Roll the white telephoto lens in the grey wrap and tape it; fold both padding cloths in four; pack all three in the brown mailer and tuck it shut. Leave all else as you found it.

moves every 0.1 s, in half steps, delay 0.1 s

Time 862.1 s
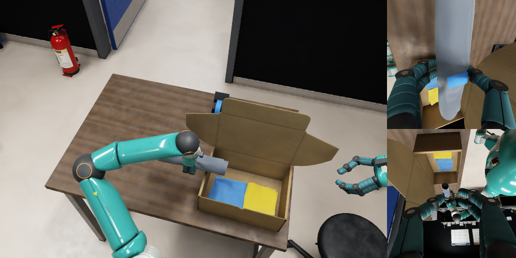C554 R607699355432571519473500404025t500478646i512521647m488521647e646706287 L501745397509594533525466591049t500534646i512468647m488468647e422703362

L561496482
L559496481
L559496481
L558498483e554480510
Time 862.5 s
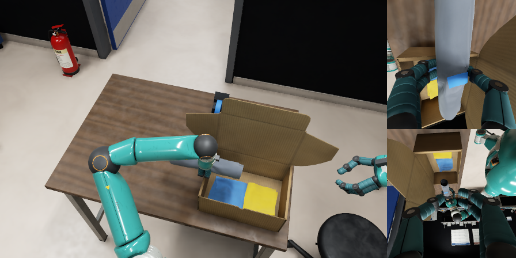C554 R607699355432571519473500404025t500478646i512521647m488521647e646706287 L514745393509594533525466591049t500534646i512468647m488468647e434699366

L558498483
L558498483
L558500483498502499500
L558504483
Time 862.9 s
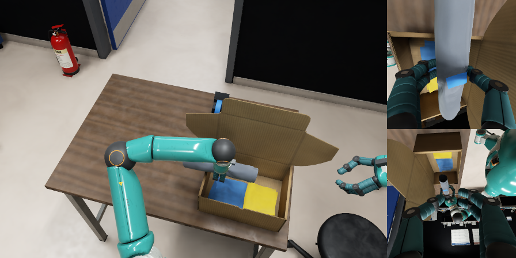C554 R607699355432571519473500404025t500478646i512521647m488521647e647705287 L527745390509594533525466591049t500534646i512468647m488468647e446696369

L558506483497500501500
L556506484
L551508484
L545508487e545494496
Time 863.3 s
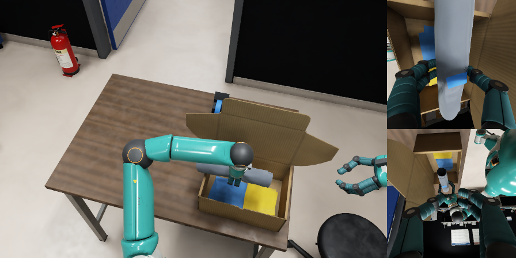C554 R607699355432571519473500404025t500478646i512521647m488521647e647705287 L540747386508595531526468591049t500534646i512468647m488468647e458695370

L537506490498500499500
L530504491
L522502491
L516500495500500500500
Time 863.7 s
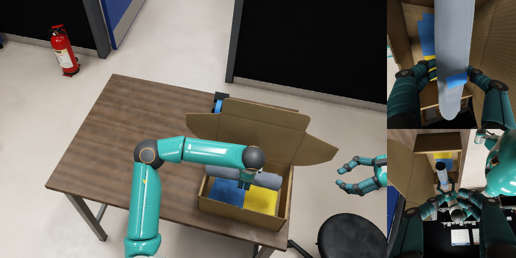C554 R607699355432571519473500404025t500478646i512521647m488521647e647706287 L547749384509595530525469592049t500534646i512468647m488468647e467695370

hold
hold
hold
L500498500
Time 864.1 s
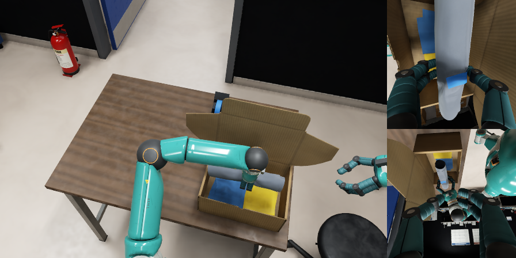C554 R607699355432571519473500404025t500478646i512521647m488521647e647706287 L549749384508595530525469592049t500534646i512468647m488468647e469695370

hold
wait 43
L501502498499500502500
L504508497
L506514496497500501500
